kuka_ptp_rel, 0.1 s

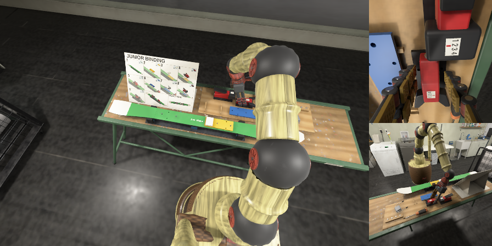R joints -3 33 32 72 -33 51 -60, 682 -80 50, -3 -42 -91, 100 -6 0, 46. Torso joints 263. Base. Camera 44 200 877, 45 6 -89, 14 -99 0

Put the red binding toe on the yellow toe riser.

PTP_REL {A1 0.00, A2 -0.02, A3 0.06, A4 0.06, A5 -0.05, A6 -0.09, A7 0.07}
